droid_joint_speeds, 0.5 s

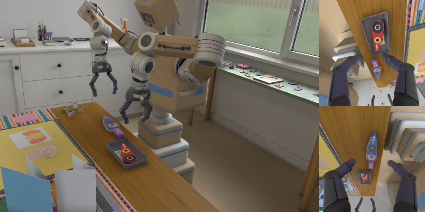R joints 133 20 -108 126 -48 22 24, 300 -70 153, 0 28 -96, -100 2 1, 79, tips 0 -48 145, 0 47 146. L joints 138 49 -117 123 -72 33 -28, 328 274 162, -4 -18 -98, 98 -21 0, 49, tips 0 33 146, 0 -32 146. Torso joints 369. Base. Camera 825 1103 620, -55 -75 -38, -82 56 8

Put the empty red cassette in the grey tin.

done
